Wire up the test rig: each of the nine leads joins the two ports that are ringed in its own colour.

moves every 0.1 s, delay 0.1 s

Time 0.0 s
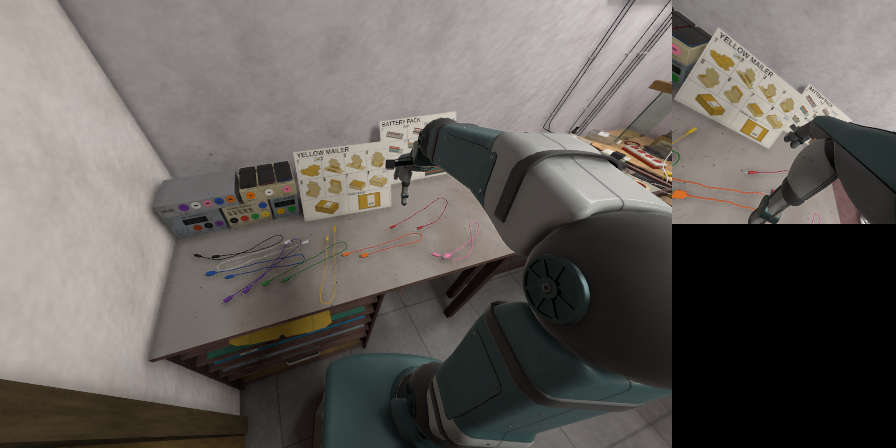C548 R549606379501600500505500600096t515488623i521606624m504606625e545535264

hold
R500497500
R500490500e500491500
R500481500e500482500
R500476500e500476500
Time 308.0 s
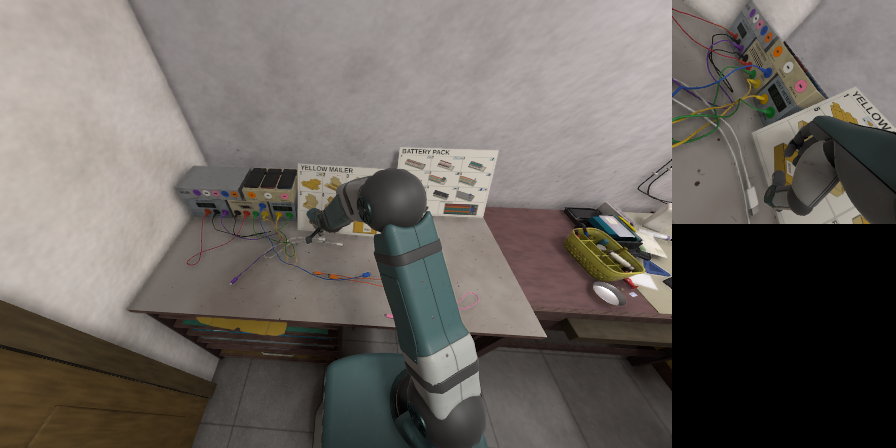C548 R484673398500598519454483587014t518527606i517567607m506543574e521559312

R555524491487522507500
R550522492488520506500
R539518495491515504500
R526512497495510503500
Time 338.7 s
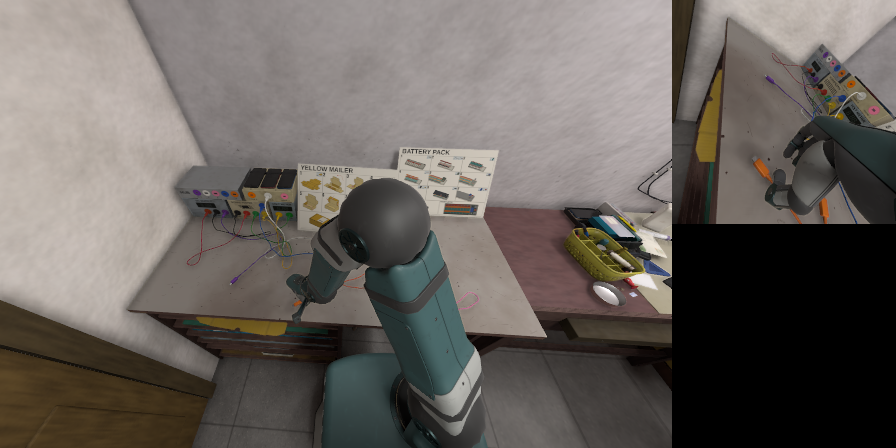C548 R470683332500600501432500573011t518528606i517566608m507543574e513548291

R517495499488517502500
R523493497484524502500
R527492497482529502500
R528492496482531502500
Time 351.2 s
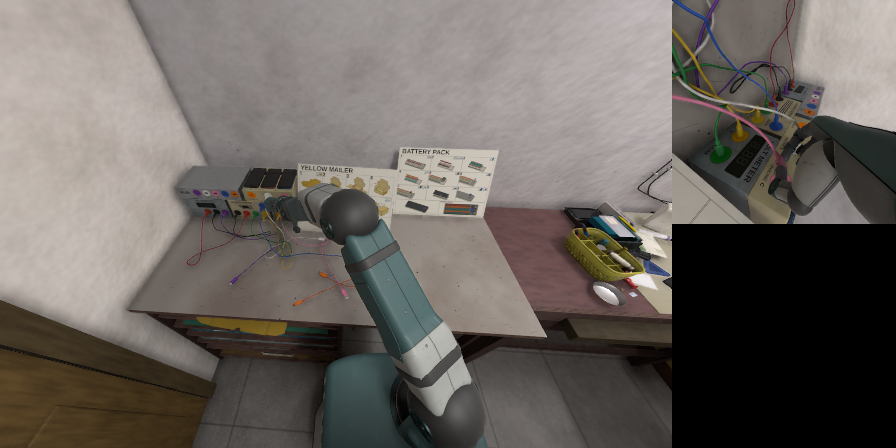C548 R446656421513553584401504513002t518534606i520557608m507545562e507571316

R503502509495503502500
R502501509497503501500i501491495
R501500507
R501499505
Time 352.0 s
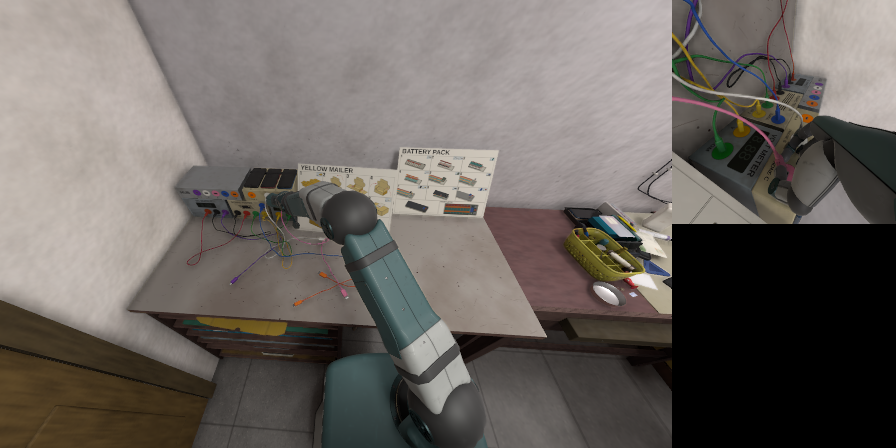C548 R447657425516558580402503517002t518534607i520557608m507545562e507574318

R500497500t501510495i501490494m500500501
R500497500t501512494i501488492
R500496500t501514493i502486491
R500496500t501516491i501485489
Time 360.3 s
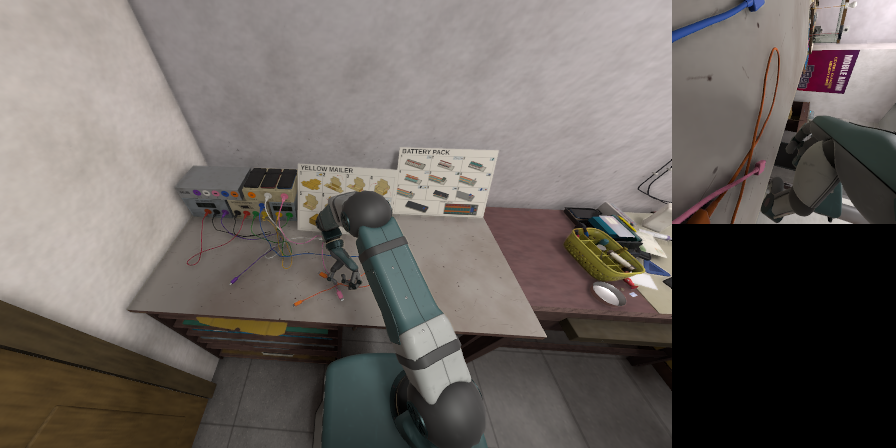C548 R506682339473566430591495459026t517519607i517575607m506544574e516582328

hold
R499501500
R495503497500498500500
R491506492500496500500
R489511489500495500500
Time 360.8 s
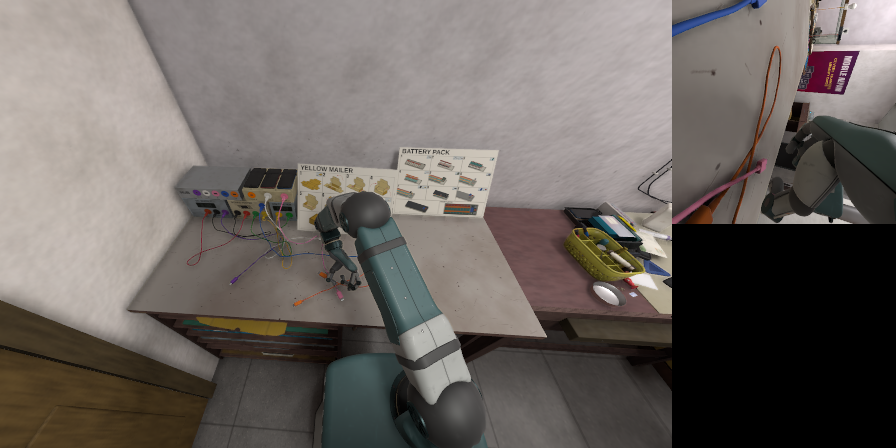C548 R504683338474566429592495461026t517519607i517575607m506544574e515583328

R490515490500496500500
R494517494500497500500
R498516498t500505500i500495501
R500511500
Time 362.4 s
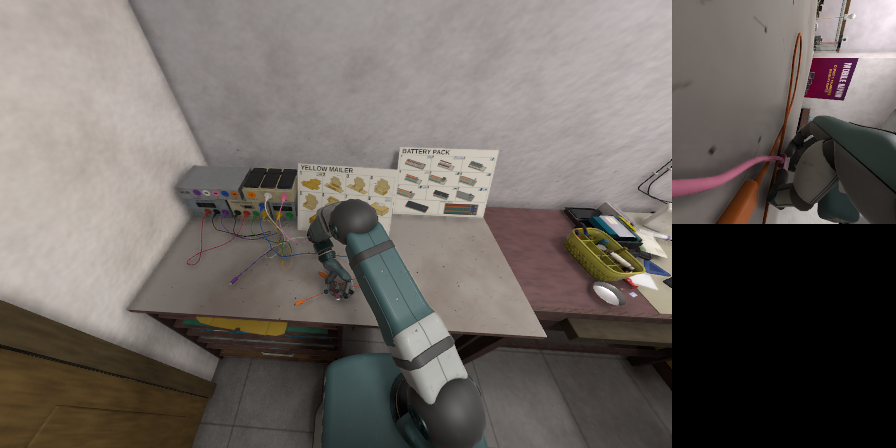C548 R501692333478566428594494466006t516532603i519562603m506544571e510587328

Ri501491498m500500497
Rt503512496i501490497m500500497
Rt503513495i502488496m500500497
Rt503514493i502486494m500500497
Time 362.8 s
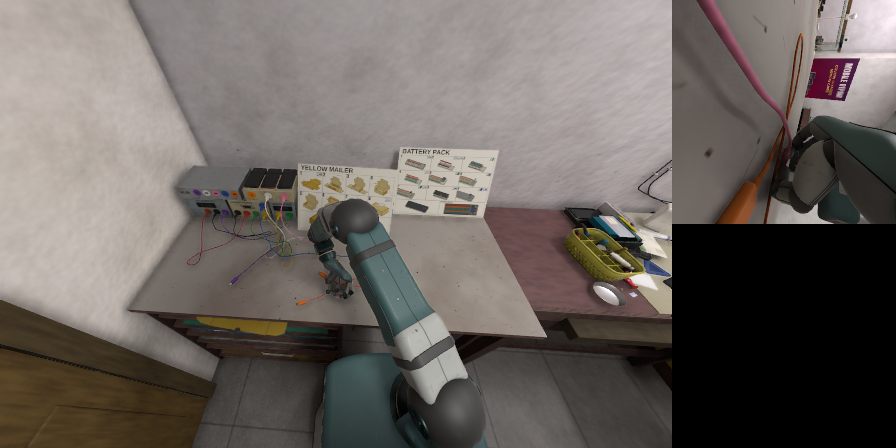C548 R501692334477566428594495466002t516535604i518561605m506544568e510587328

Rt504515493i503485494m500500497
Rt503515492i503484493m500500497
Rt503516492m500501498
R501502500
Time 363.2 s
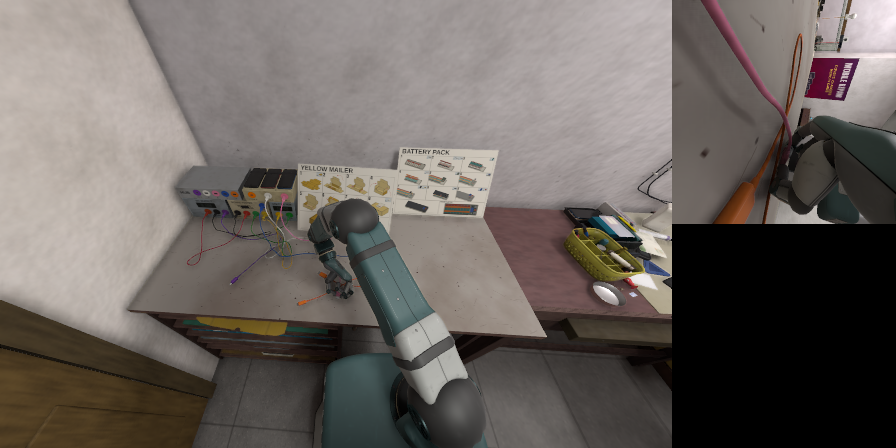C548 R501691334478566428594495466002t517536605i520561607m506544564e510587328

Ri502483491m500501499
R501500500
R501494500500500501500i502484492
R502485500500500503500
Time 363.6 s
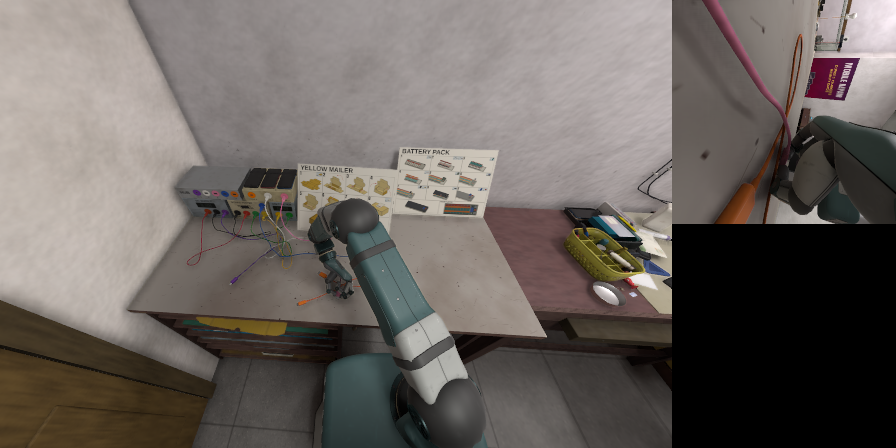C548 R501691333477566428594495466002t517536605i518561607m506545563e510587328

R504475502501498507500t502514493i502486493
R507469504503497513500t502510495i498490495m500500499
R511469508505494520500t502507497i498493497
R515472510507491526500t502509496i502491496
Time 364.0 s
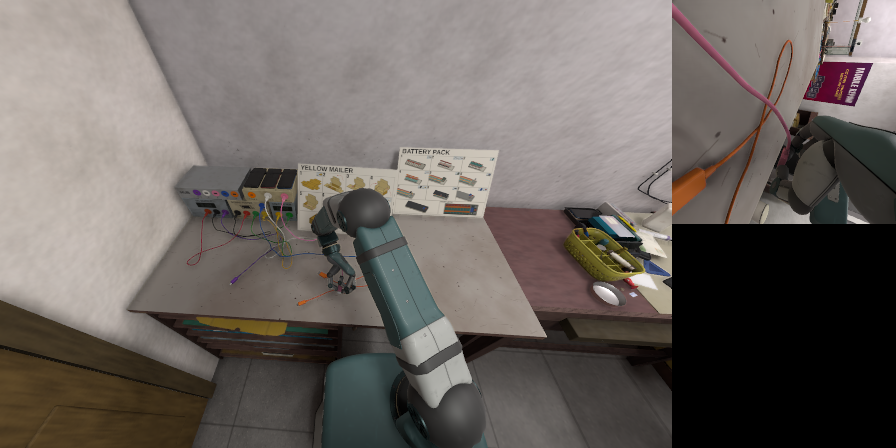C548 R503683334473565429595505468002t517535606i518561607m506545563e514578324

R517478511509487529500t501510495i502489494
R517482511511485529500t501512494i502487493
R517486512513483527500t502513493i503486492m500500501
R518490512514481525500t502515492i503485491
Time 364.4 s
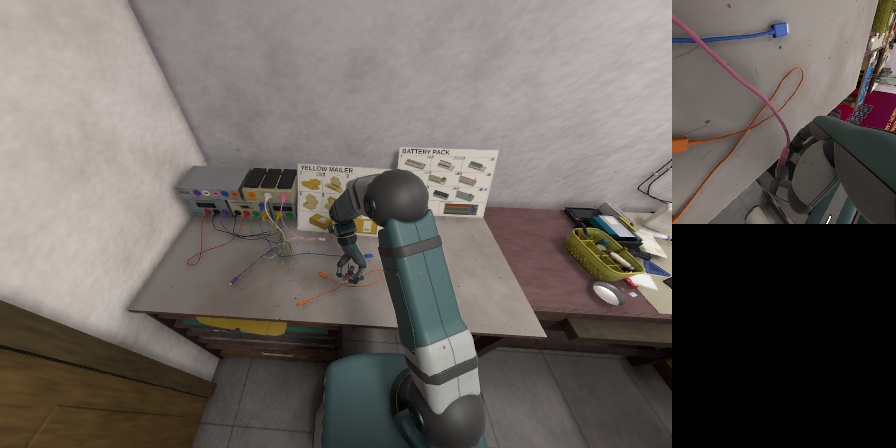C548 R510672339459560431587548490003t517535606i518561608m506545562e525563317

R520493512516479523500
R521496512517477521500
R521498512518476518500
R521500512519475515500
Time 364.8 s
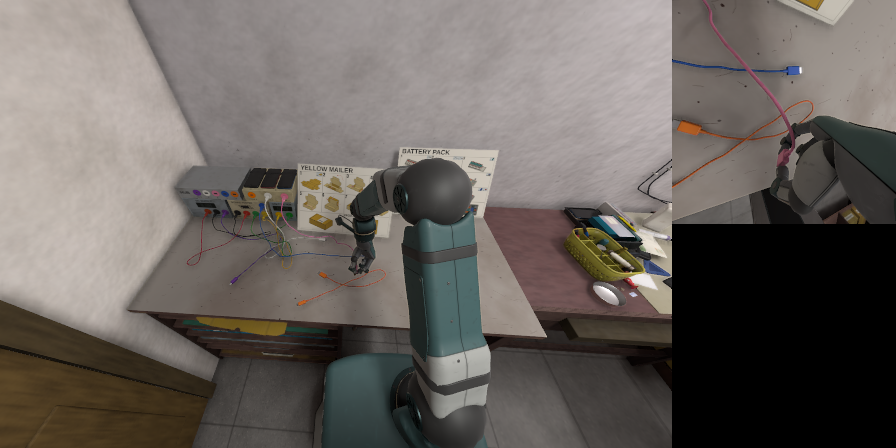C548 R518670345460562432565571527002t516535606i525560607m506545563e534553309

R520502512520474512500
R520503511520473509500
R519505510521472506500
R519505510521472503500
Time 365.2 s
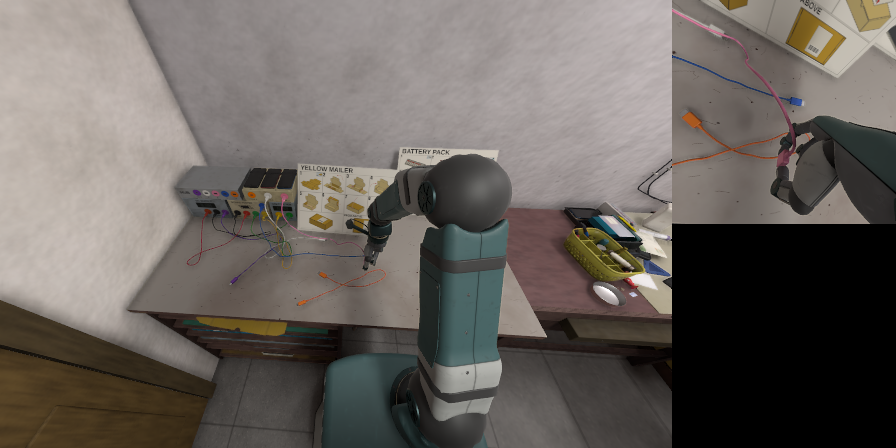C548 R528671350474575439536566565002t516536606i525560607m506545563e540548303

R518506510521472500500
R518507510521472498500t505515491
R517508509522472495500
R517508508522473493500
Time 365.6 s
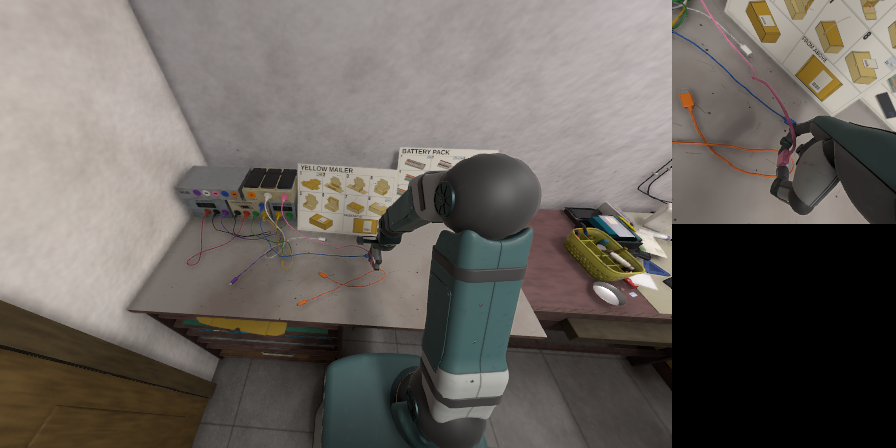C548 R536675355496590457504543590002t516536606i525560607m506545563e543545298

R517509508522474491500
R517511508521475488500
R517514508521476486500
R518516507521477484500
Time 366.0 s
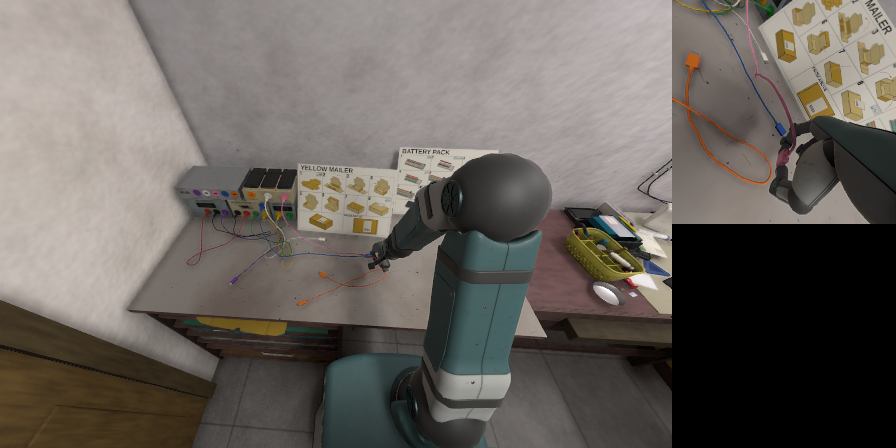C548 R543679359519597488474517595002t517535606i525560607m506545563e544544297

R519520506519481484500t504512494i496489494m500500499
R519523505517486485500t504512493i496488493
R515523503511492489500t504514492i497487493
R511519502506497494500t503516491i500486492
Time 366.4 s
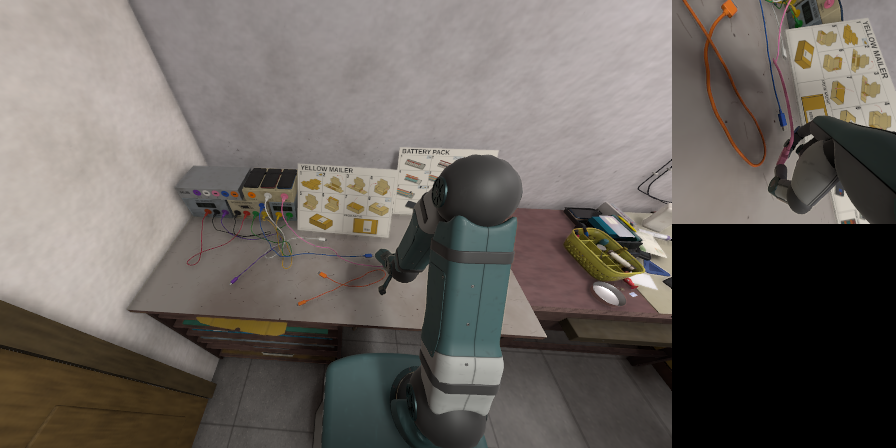C548 R551687362539590519453501588003t519535606i520561607m506545562e546550306

R506510501t502512494i501490495
R503504500501500499500t501507496i501494497
Rt500506497i501494498
R500500500
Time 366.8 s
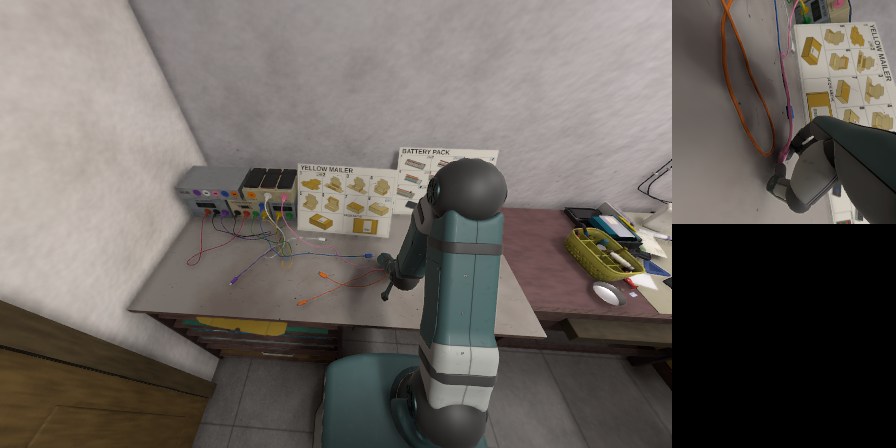C548 R554691363541588523452500587003t521535606i518561607m506545562e548556313

hold
Rt500503498i501496498
Rt500501500i500499500
Rt500498500i500502499
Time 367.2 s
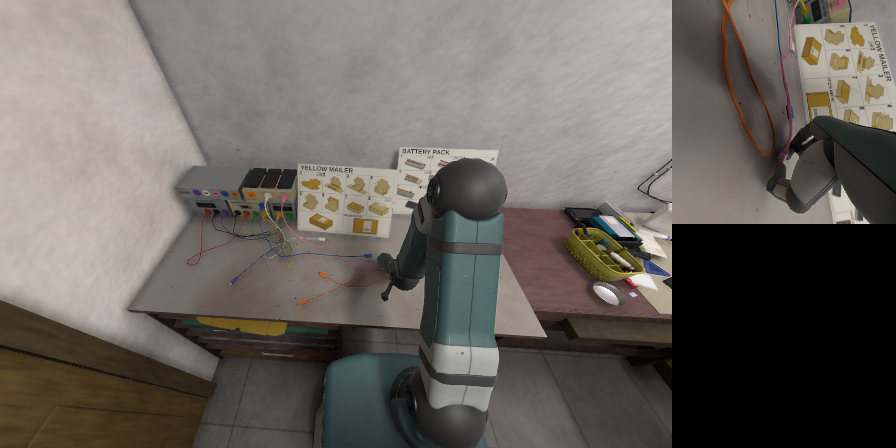C548 R554691363541588523452500587003t520535605i518562608m506545562e548556313

Rt500496501i499504499
Rt499493501i499506499m500499502
Rt498492502m500498507
Rt498495501i500502500m500498508
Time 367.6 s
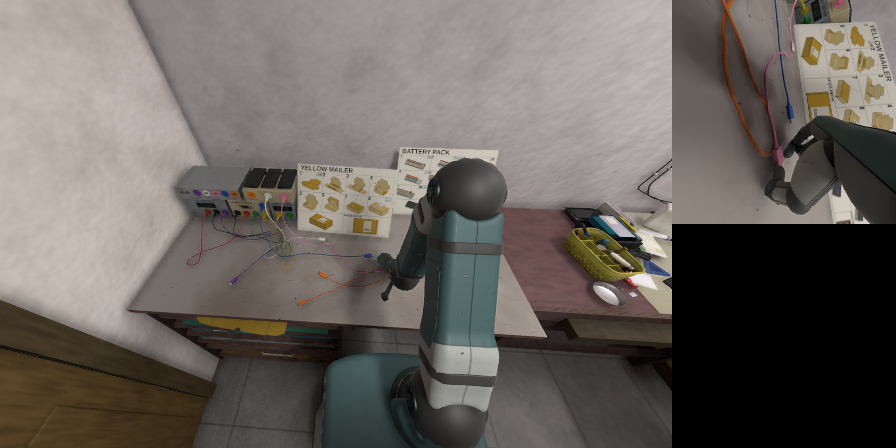C548 R554691363541588523452500587011t520530606i517567608m506544563e548556313

Rt498498500m500499507
Rm500501506
Rt499500499m500501504
R500496500
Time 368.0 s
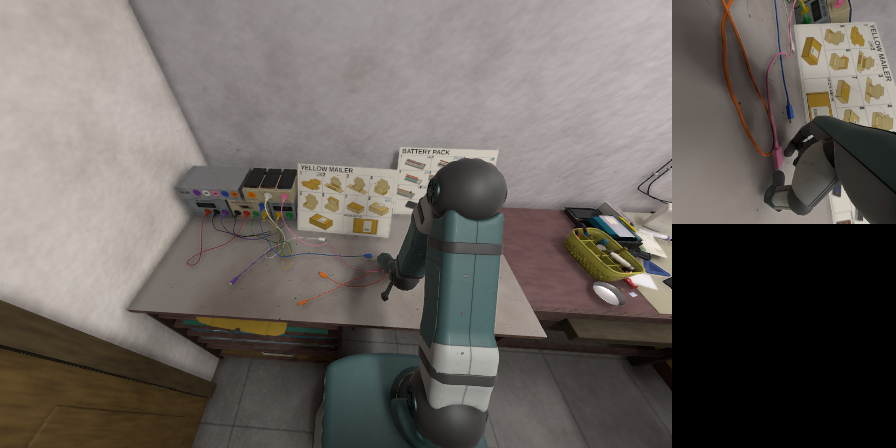C548 R554691363541588523452500587014t518526607i517568608m506543572e548556313

R499487500m500500501
R498480499m500500501
R496477498499499500500
R496481497
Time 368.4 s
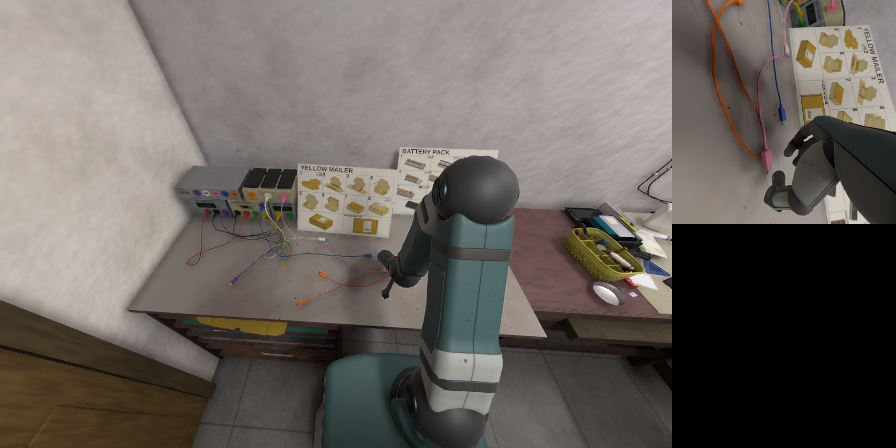C548 R553685363541588523451500587014t517526606i517568608m506544574e548552309

hold
R499497500
hold
hold
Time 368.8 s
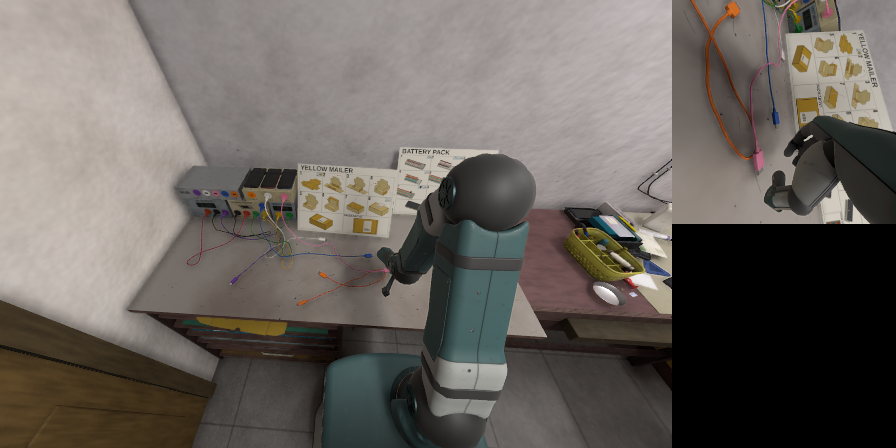C548 R552681362541588523451501587014t517526606i517568608m506544574e547548303

B497500500
B488500500
B475500500
B461500500
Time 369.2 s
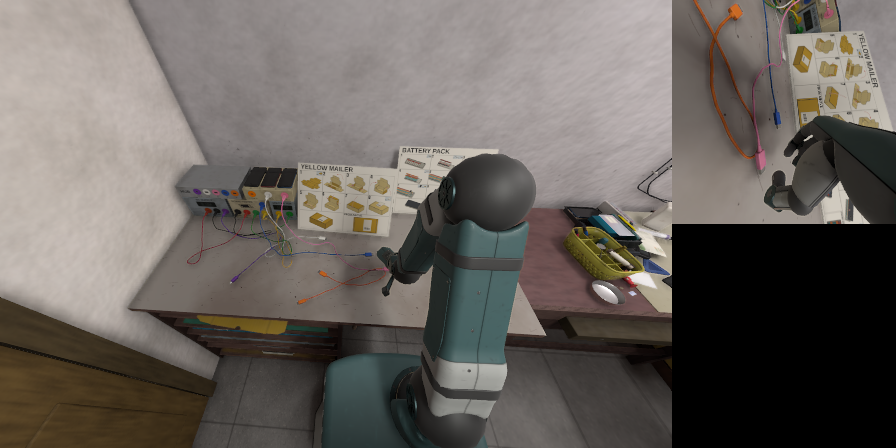C548 R552682362541589522451501587014t517526606i517568608m506544574e547548303

R500499498 B449500500
B440500500
B436500500
B435500500
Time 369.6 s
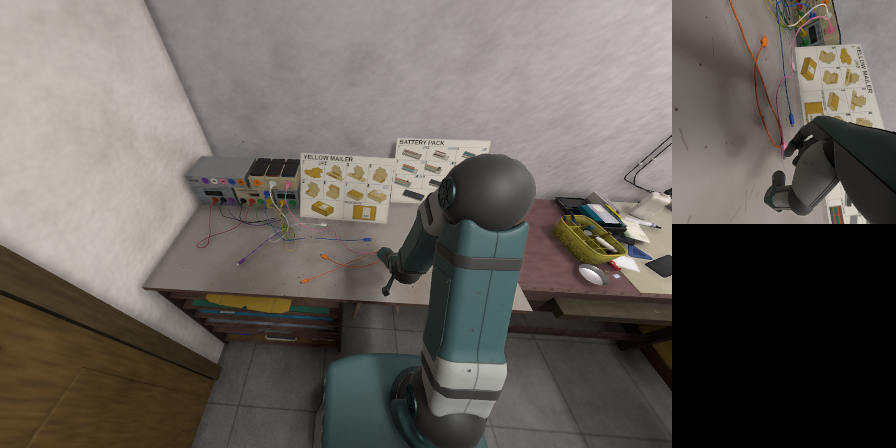C548 R552682362541588522451501587014t517526606i517568608m506544574e547548306

B437500500
B443500500
B453500500
B465500500
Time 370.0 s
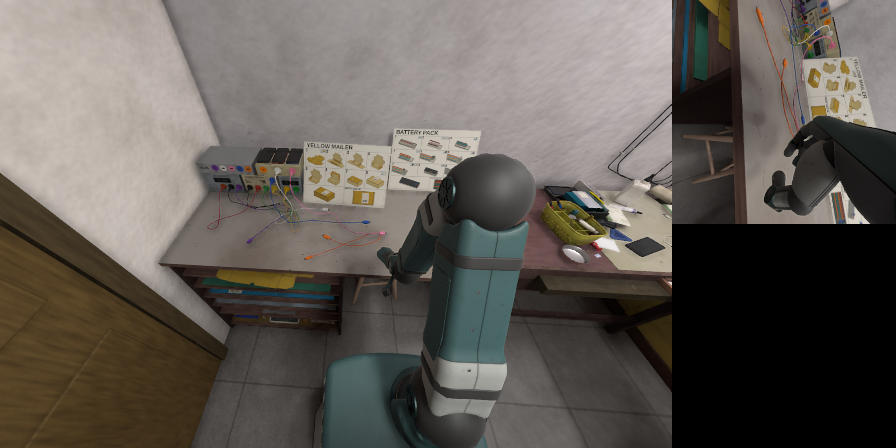C548 R552681362541588523451501587014t517526606i517568608m506544574e547548306

B479500500
B492500501
B499500508
B501500520
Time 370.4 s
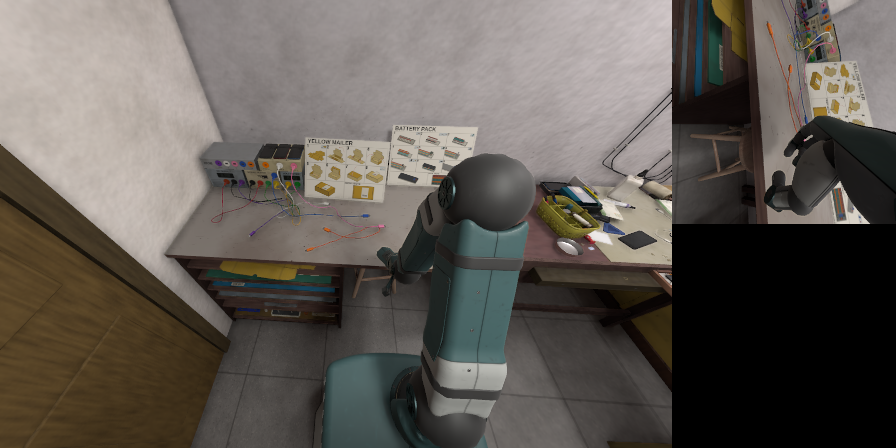C548 R552681362541588523451501587014t517526606i517568608m506544574e547548303

B500500534
R499499499 B500500545
B500500555
R499500500500500500500 B500500564
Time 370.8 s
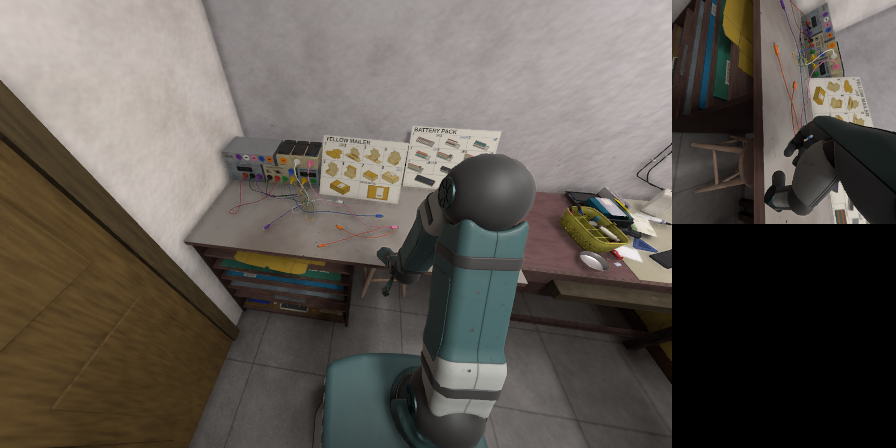C548 R552681362541588523450501587014t517526606i517568608m506544574e548548303

B500500571
B500500577
B500500581
B500500583
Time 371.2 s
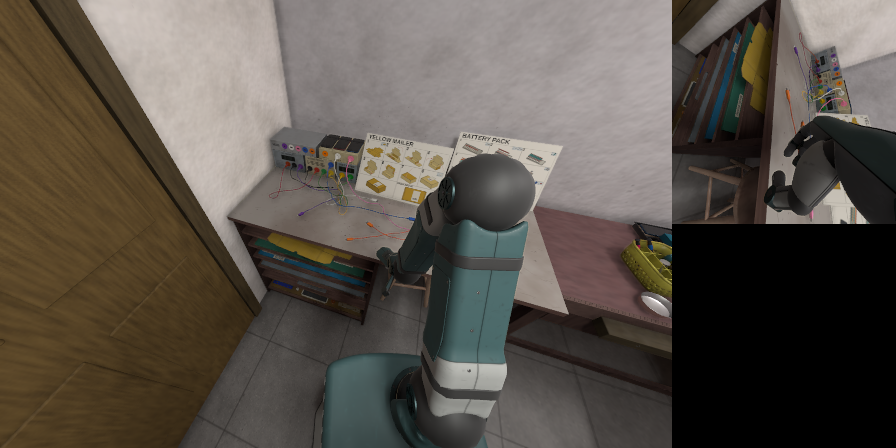C548 R552682362541588523450501587014t517526606i517568608m506544574e548548303

B500500583
B500500582
B500500578
B500500572
